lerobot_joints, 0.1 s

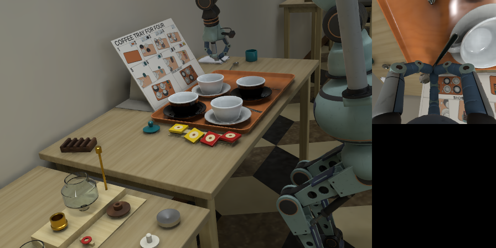R joints 1 19 105 -14 46 -39, 450 -54 875, -1 -18 -98, 66 73 -14, 2, tips 0 -12 133, 7 4 132, -6 4 133. Torso joints 190. Base. Camera -246 1337 1305, 49 -77 -41, -86 -49 -11
{"j1.pos": 1.1, "j2.pos": 19.5, "j3.pos": 105.0, "j4.pos": -14.2, "j5.pos": 46.3, "j6.pos": -39.5, "grip.pos": 1, "thumb_x.pos": 0.0, "thumb_y.pos": -11.6, "thumb_z.pos": 132.8, "index_x.pos": 7.0, "index_y.pos": 4.3, "index_z.pos": 132.3, "middle_x.pos": -6.0, "middle_y.pos": 3.7, "middle_z.pos": 132.7, "t1.pos": 190.4, "forward.pos": 0.0, "left.pos": 0.0, "turn_left.pos": 0.0}

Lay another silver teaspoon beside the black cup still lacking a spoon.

{"j1.pos": -7.2, "j2.pos": 19.1, "j3.pos": 104.2, "j4.pos": -17.5, "j5.pos": 50.2, "j6.pos": -41.3, "grip.pos": 0, "thumb_x.pos": 0.0, "thumb_y.pos": -9.6, "thumb_z.pos": 131.4, "index_x.pos": 5.3, "index_y.pos": 3.4, "index_z.pos": 131.1, "middle_x.pos": -4.2, "middle_y.pos": 2.2, "middle_z.pos": 131.5, "t1.pos": 190.4, "forward.pos": 0.0, "left.pos": 0.1, "turn_left.pos": 0.0}
